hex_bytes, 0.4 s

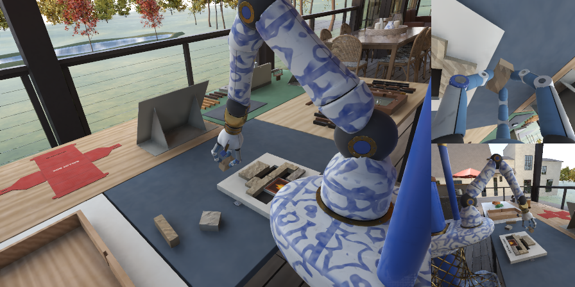R -9 507 846, -21 94 28, -62 -35 70, 34, tips 0 -27 147, 19 12 146, -22 13 146. Base. Camera 600, -4 46 89, 100 10 0

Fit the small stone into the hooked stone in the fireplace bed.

4FB4EC6BD91379B7D3DE8800800800800800800800800800800800800
